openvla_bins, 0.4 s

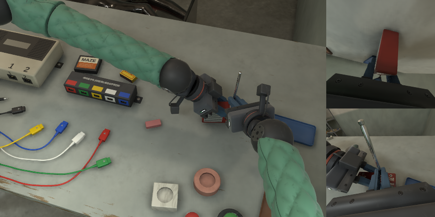R 194 -21 896, -20 -42 89, 97 -21 12, 5. L 185 5 932, 75 42 51, 4 -80 59, 28. Camera 803, -2 -59 -80

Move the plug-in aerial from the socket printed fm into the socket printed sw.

128 130 131 128 128 128 0 128 128 128 128 128 128 1
